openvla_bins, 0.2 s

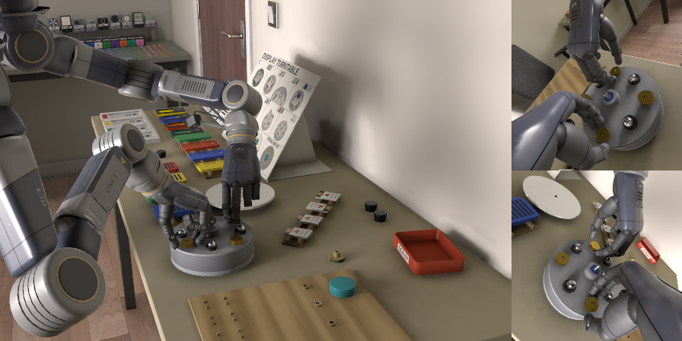R -130 128 1138, 2 93 36, 86 -20 47, 29, tips 15 25 124, 24 69 125, 6 69 125, -10 41 64, -22 40 58. L -44 86 1232, 2 93 37, 5 -37 93, 28, tips 14 -25 124, 24 -69 125, 6 -69 125, -10 -41 64, -22 -40 57. Base. Camera 596, -2 -93 -36

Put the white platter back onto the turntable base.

128 128 128 128 128 128 78 128 128 128 128 128 128 128 128 128 128 128 129 128 128 128 128 115 128 125 119 126 76 128 128 128 128 128 128 128 128 128 128 128 129 128 128 128 128 128 128
